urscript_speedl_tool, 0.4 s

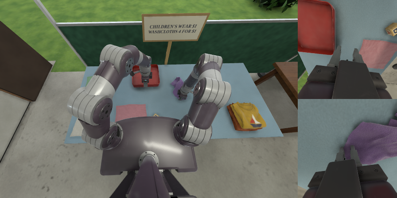R 282 834 401, 1 100 2, 18 -2 98, 21. L -24 664 445, 0 100 0, -1 0 -100, 40. Base. Camera 848, 0 91 42, 100 0 0

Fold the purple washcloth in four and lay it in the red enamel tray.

speedl(in_tool([0.000, 0.004, 0.000, 0.00, -0.01, 0.00]), a=5) # right
rq_move(221) # right
speedl(in_tool([0.000, 0.000, 0.000, 0.00, 0.00, 0.00]), a=5) # left
rq_move(148) # left
set_base([0.000, 0.000, 0.000])
